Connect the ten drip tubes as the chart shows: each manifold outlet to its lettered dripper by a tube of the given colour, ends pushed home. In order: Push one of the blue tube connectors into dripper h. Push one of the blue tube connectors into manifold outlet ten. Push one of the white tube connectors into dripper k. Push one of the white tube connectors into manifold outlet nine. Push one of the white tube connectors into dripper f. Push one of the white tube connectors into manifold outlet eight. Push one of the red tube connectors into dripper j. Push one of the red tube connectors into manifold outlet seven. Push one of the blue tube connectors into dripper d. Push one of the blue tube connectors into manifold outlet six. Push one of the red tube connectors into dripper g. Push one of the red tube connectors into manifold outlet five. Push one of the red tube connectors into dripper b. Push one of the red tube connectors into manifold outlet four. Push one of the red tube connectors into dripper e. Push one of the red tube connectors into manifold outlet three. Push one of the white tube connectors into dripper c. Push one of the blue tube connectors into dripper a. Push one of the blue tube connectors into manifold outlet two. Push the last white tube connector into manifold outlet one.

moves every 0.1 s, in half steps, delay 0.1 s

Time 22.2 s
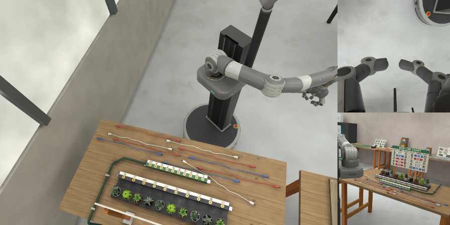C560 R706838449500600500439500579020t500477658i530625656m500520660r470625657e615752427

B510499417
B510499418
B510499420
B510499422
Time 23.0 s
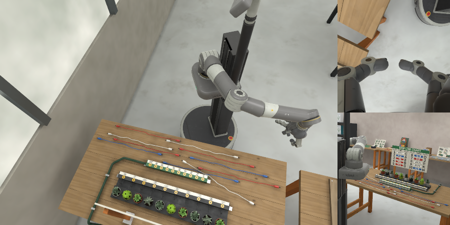C560 R651838381500600500485500599020t500477658i530625656m500520660r470625657e557752407

R502500502 B508499438
B507499443
B506499448
B506499452
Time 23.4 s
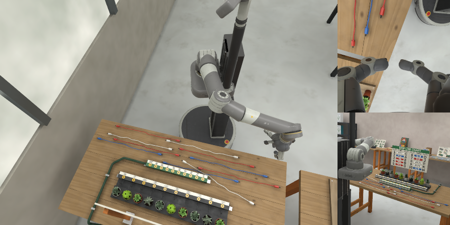C560 R625838365500600500503500600020t500477658i530625656m500520660r470625657e537752407

R502500502 B506499457
B505499463
B504499468
B503499474
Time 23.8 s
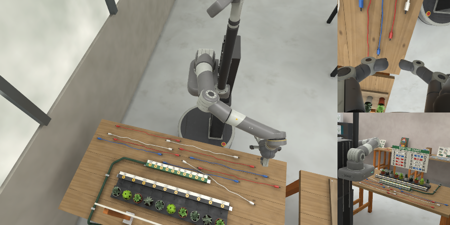C560 R608839358500600500514500599020t500477658i530625656m500520660r470625657e526752409

B502500480
R502498502 B502500485
R504498502 B501500491
B498500497
